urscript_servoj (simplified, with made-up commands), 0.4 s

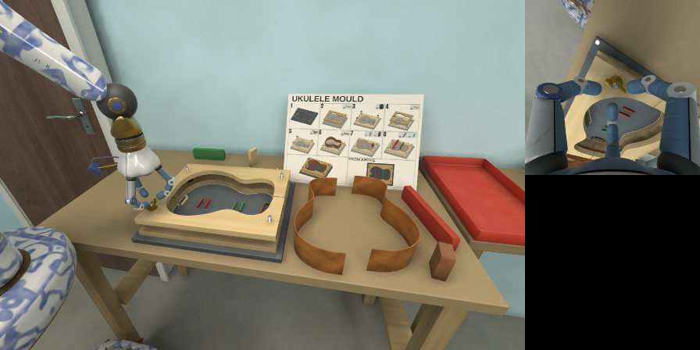R joints -4 14 -46 129 14 42 -54, 321 -209 95, 0 -1 -100, 100 3 0, 36, tips 0 -26 134, 26 15 134, -19 11 133. Torso joints 500. Base. Camera -119 -612 463, 84 20 -51, 21 -98 -4
servoj([-0.0693, 0.2408, -0.8089, 2.2510, 0.2480, 0.7346, -0.9354])
rq_move(191)
set_thumb([0.000, -0.026, 0.134])
set_index([0.026, 0.015, 0.134])
set_middle([-0.019, 0.011, 0.133])
set_torso([0.500])
set_base([0.000, 0.000, 0.0000])

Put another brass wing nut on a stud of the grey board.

servoj([-0.1018, 0.1912, -0.8323, 2.2216, 0.1847, 0.7970, -0.8766])
rq_move(181)
set_thumb([0.000, -0.028, 0.132])
set_index([0.026, 0.015, 0.133])
set_middle([-0.024, 0.014, 0.132])
set_base([0.000, 0.000, 0.0006])
